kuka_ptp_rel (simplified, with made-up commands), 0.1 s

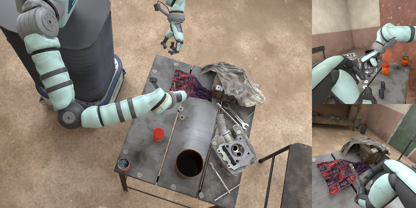R joints 49 55 -30 92 99 -70 29, 582 -203 86, -19 33 -92, 89 45 -2, 0, tips 15 31 91, 16 44 92, 5 37 55. L joints 59 30 -39 104 81 -59 51, 503 -82 180, -26 -63 -73, -79 58 -22, 10, tips 14 -21 90, 15 -51 90, 5 -36 61. Torso joints 152. Camera 589 -713 1198, -6 38 -92, 95 30 6

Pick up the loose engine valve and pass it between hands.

R: PTP_REL {A1 -1.27, A2 -0.58, A3 0.40, A4 1.76, A5 1.53, A6 1.16, A7 1.19}
R: GRIP(0.2)
L: PTP_REL {A1 0.87, A2 -0.61, A3 -0.23, A4 -2.22, A5 3.76, A6 0.01, A7 -5.86}
L: GRIP(7.7)
L: SET_thumb({thumb_x -0.5, thumb_y -2.2, thumb_z -1.4})
L: SET_index({index_x 0.6, index_y 5.3, index_z -1.6})
L: SET_middle({middle_x 0.8, middle_y -1.0, middle_z -1.0})
